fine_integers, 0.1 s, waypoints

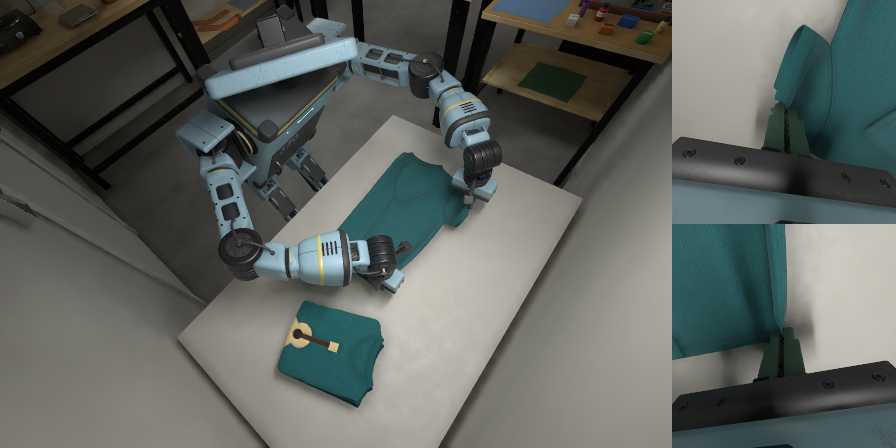R 599 -238 847, 1 0 -100, 100 0 1, 3. L 673 122 867, 5 1 -100, -100 1 -5, 3. Base. Camera 774 -484 1726, -40 32 -86, 78 61 -13
59895,-23774,84654,22219,22188,111,323,67278,12191,86670,-21756,22015,-484,262,0,0,0

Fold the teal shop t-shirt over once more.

59441,-23757,85539,22119,22088,301,73,65999,12280,88653,-21665,21782,-901,0,5,-56,1
